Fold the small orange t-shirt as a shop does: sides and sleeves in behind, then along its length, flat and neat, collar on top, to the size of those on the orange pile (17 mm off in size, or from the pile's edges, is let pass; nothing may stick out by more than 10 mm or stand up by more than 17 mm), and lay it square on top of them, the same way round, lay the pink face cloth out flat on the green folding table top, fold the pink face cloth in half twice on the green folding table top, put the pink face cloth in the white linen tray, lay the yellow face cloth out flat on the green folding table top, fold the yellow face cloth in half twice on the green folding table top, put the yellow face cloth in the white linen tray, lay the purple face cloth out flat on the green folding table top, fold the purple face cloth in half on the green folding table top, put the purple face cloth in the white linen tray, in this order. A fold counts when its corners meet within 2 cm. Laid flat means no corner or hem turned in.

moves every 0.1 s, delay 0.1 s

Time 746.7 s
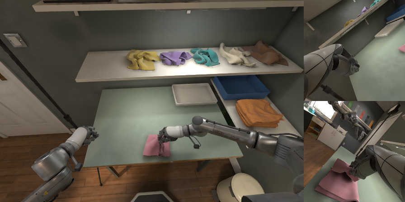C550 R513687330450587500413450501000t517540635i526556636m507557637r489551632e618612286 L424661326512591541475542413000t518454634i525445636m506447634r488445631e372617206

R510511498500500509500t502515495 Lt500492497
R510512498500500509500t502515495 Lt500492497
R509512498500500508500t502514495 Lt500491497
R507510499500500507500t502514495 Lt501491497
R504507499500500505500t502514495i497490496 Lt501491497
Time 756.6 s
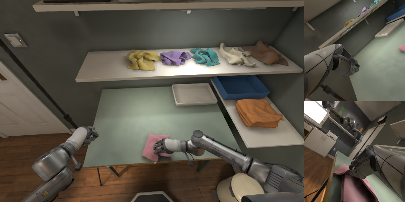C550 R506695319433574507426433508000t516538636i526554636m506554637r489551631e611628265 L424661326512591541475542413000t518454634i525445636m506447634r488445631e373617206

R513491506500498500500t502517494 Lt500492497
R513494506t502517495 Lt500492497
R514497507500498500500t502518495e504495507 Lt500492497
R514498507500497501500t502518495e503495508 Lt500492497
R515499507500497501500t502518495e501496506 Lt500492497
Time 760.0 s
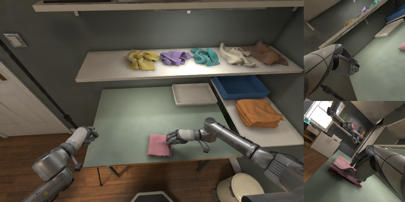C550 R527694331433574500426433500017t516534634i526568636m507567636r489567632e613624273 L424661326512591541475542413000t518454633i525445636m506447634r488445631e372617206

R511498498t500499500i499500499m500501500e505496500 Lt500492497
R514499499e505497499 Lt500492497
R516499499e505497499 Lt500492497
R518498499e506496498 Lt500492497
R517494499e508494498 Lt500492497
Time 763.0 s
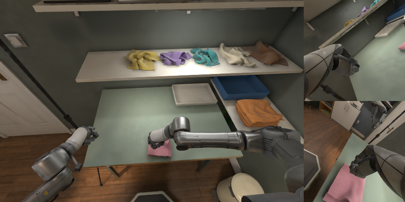C550 R502685321500600500400500504000t518545634i525555636m506554635r489555632e610612295 L424661326512591541475542413000t518454633i525445636m506447634r488445631e373618206

R486511495500500494500t501509497 Lt500491497
R496515497501500497500t501509497i498494498 Lt500491497
R501517498t501509497 Lt500492497
R501516499t501509497 Lt500492497
R501514500t501509497 Lt500492497
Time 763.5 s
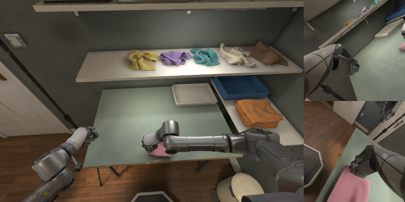C550 R498693320508600500400508504000t518546634i525555636m507553635r489555632e600619296 L424661326512591541475542413000t518454633i525445636m506447634r488445631e373617206

R501512499t501509497 Lt500492497
R501509499t501509497r500496500 Lt500492497
R501507499t501509497 Lt500492497
R502504499t501509497 Lt500492497
R503501499t501509497 Lt500492497
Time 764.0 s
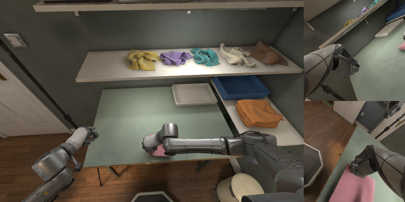C550 R498698320508600500400508504000t518546634i525555636m507553635r489553632e598621294 L424661326512591541475542413000t518454633i525445636m506447634r488445631e373617206

R505500499t501509497 Lt500492497
R506500499t501509497 Lt500492497
R507500499t501509497 Lt500492497
R506501499t501509497 Lt500492497
R505502500t501509497 Lt500492497
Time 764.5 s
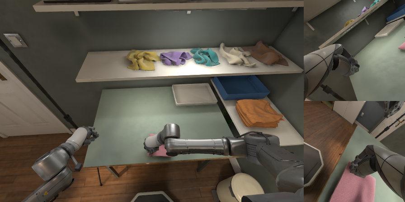C550 R500699320508600500400508504000t518546634i525555636m507554635r489552632e600620294 L424661326512591541475542413000t518454633i525445636m506447634r488445631e373618206

R503503500t501509497 Lt500492497
R502503499t501509497 Lt500492497
R501504499t501509497 Lt500492497
Rt501509497 Lt500492497
Rt501509497i498493498m500497499 Lt500492497
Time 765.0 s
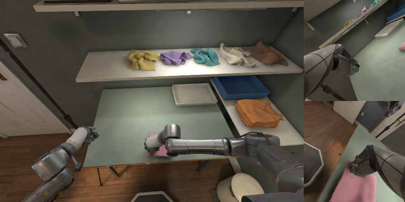C550 R501700320508600500400508504000t518546634i525554635m507553635r489552632e600620293 L424661326512591541475542413000t518454633i525445636m506447634r488445631e373618206

Rt501509496 Lt500492497
Rt501509496 Lt500492497
Rt501510496 Lt500492497
Rt501510497i498493497m499497499 Lt500492497
Rt501510497 Lt500491497
Rt501510497 Lt500491497
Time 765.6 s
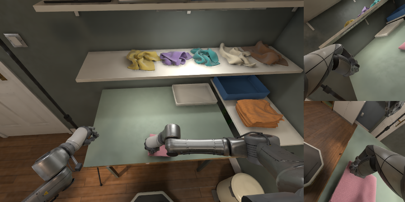C550 R501700320508600500400508504000t518545634i525554636m507553635r489551632e600620293 L424661326512591541475542413000t518454633i525445636m506447634r488445631e373618206

R503502500t501510496 Lt500492497
R505501500t501510496 Lt500492497
R506501500t501510497 Lt500492497
R507502499t501509497 Lt500492497
R507502499t501509497 Lt500492497
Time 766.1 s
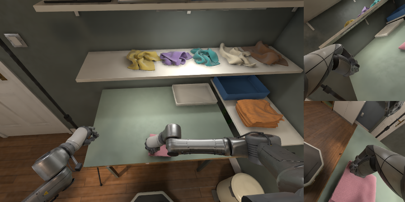C550 R502700320508600500400508504000t518546634i525555636m506552635r489551632e601620293 L425661326512591541475542413000t518454633i525445636m506447634r488445631e373618206

R507502499t501509497 Lt500492497
R506502499t501509497 Lt500492497
Rt501509497 Lt500492497
Rt501509497 Lt500492497
R503502499t501509497 Lt500492497
Rt501509497 Lt500492497
Rt501509497 Lt500492497
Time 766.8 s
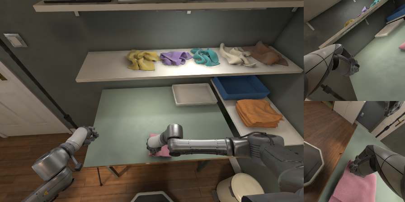C550 R503700320508600500400508504000t518546634i525555636m506552635r489552632e602619293 L424661326512591541475542413000t518454633i525445636m506447634r488445631e373618206

Rt501509497 Lt500492497
Rt501509497 Lt500492497
R504499499t501509497 Lt500492497
R505492499499500499500t501509497 Lt500492497
R509490499t501509496 Lt500492497
R513491498499500499500t501510496 Lt500492497
R519494496t501510496 Lt500492497
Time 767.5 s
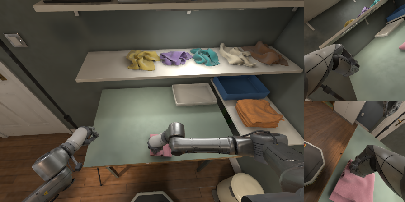C550 R506697320509600499400509504000t518546634i525555636m506552635r489552632e604618293 L424661326512591541475542413000t518454633i525445636m506447634r488445631e373617206

R524496494t501510497 Lt500492497
R525500494t501510497 Lt500492497
R523503496t501510497 Lt500492497
R518506498t501510496 Lt500492497
R511508499t501510496 Lt500492497
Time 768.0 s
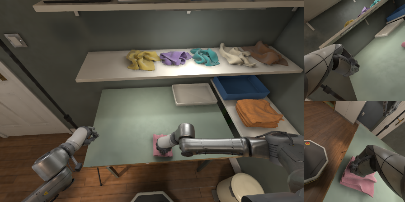C550 R518696318509600499401509504000t518546634i525555636m506552635r489552632e613613290 L424661326512591541475542413000t518454633i525445636m506447634r488445631e373617206

R506509500t501510496 Lt500492497
R503508500t501509497 Lt500492497
R503507499t501509497 Lt500492497
R504506499t501509497 Lt500492497
R505505499t501509497 Lt500492497
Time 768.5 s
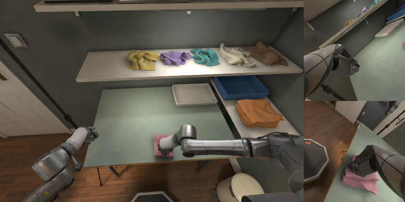C550 R520699318509600499400509504000t518547634i525556636m506552634r489551631e615613290 L425661326512591541475543413000t518454633i525445636m506447634r488445631e373618206

R508505499t501509497 Lt500492497
R510505499t500508497 Lt500492497
R511505499t500508497 Lt500492497
R511505499t500507497 Lt500492497
R510505499t500507497 Lt500492497
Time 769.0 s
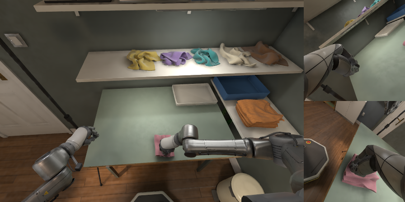C550 R522699318509600500400509504000t518549633i525557636m506553635r489552632e616612289 L425661326512591541475543413000t518454633i525445636m506447634r488445631e373618206

R508506498t500507498 Lt500492497
R506507498t500507498 Lt500492497
Rt500507498 Lt500492497
Rt500507497 Lt500492497
Rt500507497 Lt500491497
Rt500507497 Lt500491497
Rt500507497 Lt500492497
R506504498t500506498i498491497m500498499r500500499 Lt500492497
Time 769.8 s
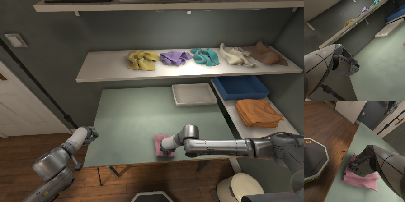C550 R523699318508600500400508504000t518549633i525557636m506553635r489552632e617611289 L425661326512591541475542413000t518453633i525445636m506447634r488445631e373618206

R506497498t499499499i499497498m501503500r500505500 Lt500492497
R505489498t498490501i500507500m501510501r500508500 Lt500492497
R503481499t498487501i500511500r500508500 Lt500492497
R501478500t498487502i500508500m500511501r500511500 Lt500492497
R500480499i499502499m500505500r500507500 Lt500492497
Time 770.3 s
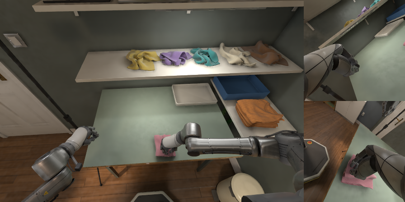C550 R524693318509600499401509504008t517539634i525565636m507562635r489560631e619609289 L424661326512591541475542413000t518454633i525445636m506447634r488445631e372617206

R501483499500501501500t500498500 Lt500492497
R503486500501501503500t500501500 Lt500492497
R507488500501502506500 Lt500492497
R511488501501504508500 Lt500492497
R514489501501505510500 Lt500492497
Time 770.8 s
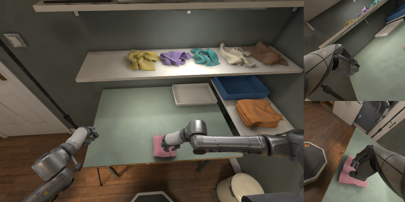C550 R526685318503600500400503507013t516536634i524565635m507565635r489566631e624604287 L424661326512591541475542413000t518454633i525445636m506447634r488445631e373617206

R516491501502505512500 Lt500492497
R519493502502506514500 Lt500492497
R521494502502507516500 Lt500492497
R521495503503508516500 Lt500492497
R520498502503508515500 Lt500492497
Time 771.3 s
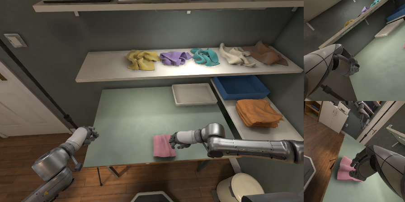C550 R534680320478597505404478518013t516536634i524565635m507565635r489566631e635596278 L424661326512591541475542413000t518454633i525445636m506447634r488445631e372617206

R518499501502506514500 Lt500492497
R514500502502505511500 Lt500492497
R510500502501504507500 Lt500492497
Lt500492497
Lt500492497
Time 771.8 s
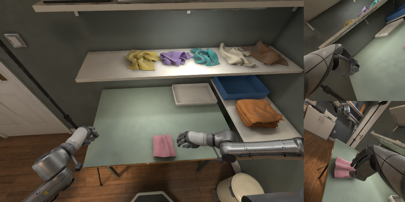C550 R541680321460591511413458526013t516536634i524565635m507565635r489566631e639585279 L424661326512591541475542413000t518454633i525445636m506447634r488445631e372618206

Lt500492497
Lt500492497
R499501501501499501500t499497500i500504500m500503500r500503500 Lt500492497
R500502504502497503500t499493500i500507500m500506500r500506500 Lt500492497
R502504509502494506500t499493500i500507500m500507500r500507500 Lt500492497
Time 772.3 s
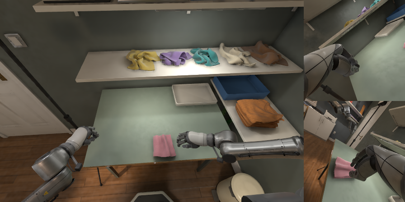C550 R541680322458590512413457525016t516534634i524567635m507567635r489568631e638585281 L424661326512591541475542413000t518454633i525445636m506447634r488445631e372618206

R503507512502492508500r500504500e477489544 Lt500492497
R503509513502490509500e475498538 Lt500492497
R502510512501490509500 Lt500492497
R501511510501490508500 Lt500492497
R500512508501490508500 Lt500492497
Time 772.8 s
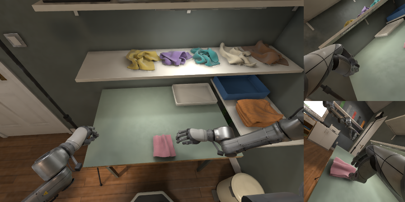C550 R542684327445583507418444511028t515529634i524572635m507573635r488573631e628582299 L424661325511591541475542413000t518454633i525445636m506447634r488445631e372617206

R498514508501491508500 Lt500492497
R496517508501490507500 Lt500492497
R493518506500491506500 Lt500492497
R490517504499493505500 Lt500492497
R489515502500495503500 Lt500492497
